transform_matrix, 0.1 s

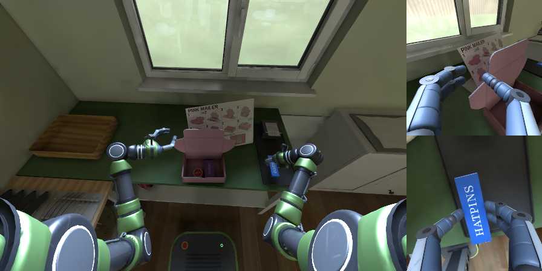R 500 -397 76, 20 -4 -98, -21 -98 0, 36, tips 0 -26 145, 12 26 146, -12 28 146. L 562 160 272, 79 -57 -20, -60 -78 -16, 29, tips 0 24 145, 12 -23 147, -12 -23 147. Base. Head 0 52. Camera 108 0 855, 61 0 -79, 0 -100 0
right matrix: 0.955 -0.214 0.204 0.500 -0.210 -0.977 -0.041 -0.397 0.208 -0.003 -0.978 0.076; gripper: 0.036; thumb: 0.000 -0.026 0.145; index: 0.012 0.026 0.146; middle: -0.012 0.028 0.146
left matrix: 0.066 -0.604 0.794 0.562 -0.250 -0.780 -0.573 0.160 0.966 -0.161 -0.202 0.272; gripper: 0.029; thumb: 0.000 0.024 0.145; index: 0.012 -0.023 0.147; middle: -0.012 -0.023 0.147
base: 0.000 0.000 0.000
head: 0.001 0.909

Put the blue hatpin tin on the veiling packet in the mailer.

right matrix: 0.956 -0.213 0.202 0.500 -0.209 -0.977 -0.040 -0.397 0.206 -0.004 -0.979 0.085; gripper: 0.021; thumb: 0.000 -0.015 0.142; index: 0.012 0.017 0.144; middle: -0.012 0.017 0.144
left matrix: 0.066 -0.604 0.794 0.562 -0.250 -0.780 -0.573 0.160 0.966 -0.161 -0.203 0.272; gripper: 0.030; thumb: 0.000 0.024 0.146; middle: -0.012 -0.023 0.146
